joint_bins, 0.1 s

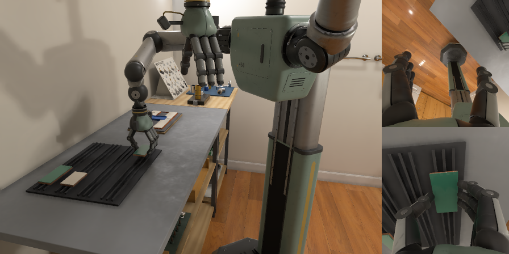R joints 89 44 -109 106 -71 -5 8, 478 -230 52, -3 1 -100, -79 61 3, 45, tips 0 -31 145, 23 31 147, 0 32 146, -23 32 147. L joints 156 33 -129 115 -72 49 -109, 443 201 423, 0 0 -100, 0 -100 0, 126, tips 0 76 145, 23 -74 147, 0 -74 147, -23 -74 147. Torso joints 818. Base. Camera 742 821 537, -39 -85 -35, -91 41 0

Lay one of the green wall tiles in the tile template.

133 140 126 137 126 129 124 61 128 128 128 128 128 128 128 128 128 128 128 128 128 128 128 128 128 128 128 255 128 128 128 128 128 128 128 128 128 128 128 128 128 128 128 128
